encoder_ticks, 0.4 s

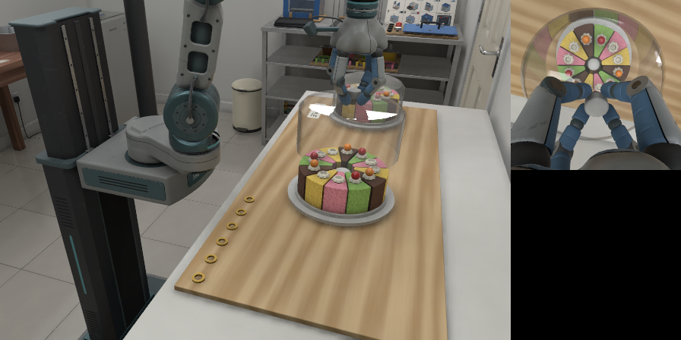R joints 25 -47 3 89 1 88 -42, 526 48 263, 1 0 -100, 48 88 1, 25, tips 0 -21 157, 22 0 157, 0 23 157, -22 0 157. Torso joints 585. Base. Camera 622 -848 574, -29 82 -49, 94 33 0
2337,1518,2079,3061,2065,3047,1575,25,0,-21,157,22,0,157,0,23,157,-22,0,157,585,0,0,2048

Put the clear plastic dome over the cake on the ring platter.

2344,1523,2070,3080,2051,3040,1579,11,0,-15,155,13,0,153,0,14,154,-14,0,153,585,0,0,2048
